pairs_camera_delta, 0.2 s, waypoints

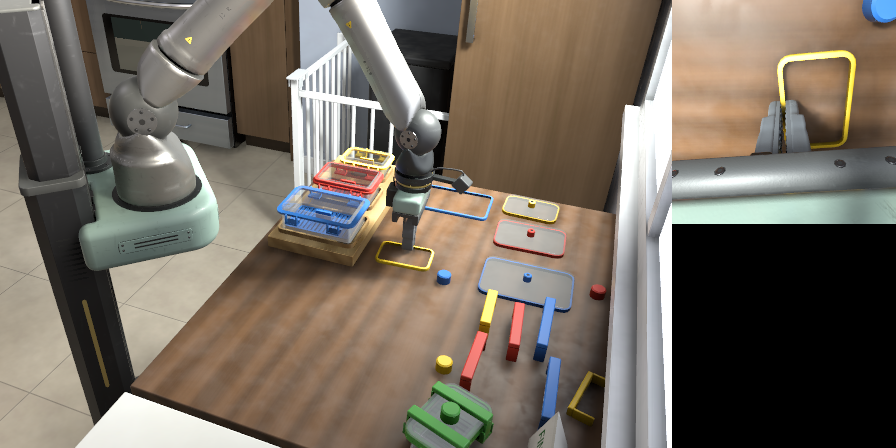R 136 33 1179, -1 84 55, -32 52 -80, 3. Base. Camera 686, 1 -84 -55

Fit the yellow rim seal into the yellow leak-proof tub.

position x=+0 y=-21 z=-12 grip=-3 | base forward=+0 left=+0 turn_left=+0.0
